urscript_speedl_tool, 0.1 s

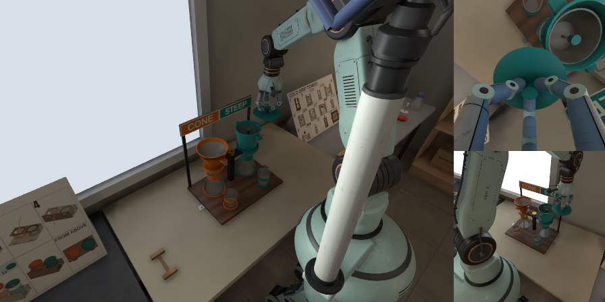R 165 534 917, 0 100 1, -87 -1 49, 15, tips 0 -15 146, 14 8 146, -14 8 146. Base. Camera 841, 0 64 77, 100 0 0

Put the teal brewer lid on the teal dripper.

speedl(in_tool([0.224, 0.090, -0.006, 0.02, 0.00, -0.07]), a=5)
rq_move(254)
set_thumb([0.000, 0.000, 0.000])
set_index([0.000, 0.000, 0.000])
set_middle([0.000, 0.000, 0.000])
set_base([0.000, 0.000, 0.00])
